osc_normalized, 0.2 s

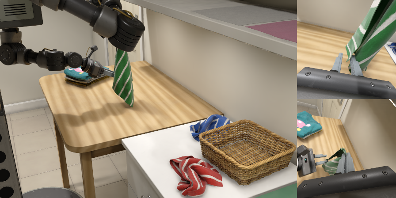R 467 -29 339, 62 51 -60, 77 -22 60, 2. L 451 26 134, 88 -5 -47, -6 -100 0, 24. Camera -36 -1467 691, 37 83 -40, 91 -42 -2

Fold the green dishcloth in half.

[0.000, 0.000, 0.000, 0.000, 0.000, 0.000, 0.91, 0.028, 0.002, -0.017, 0.000, 0.000, 0.000, 0.56]
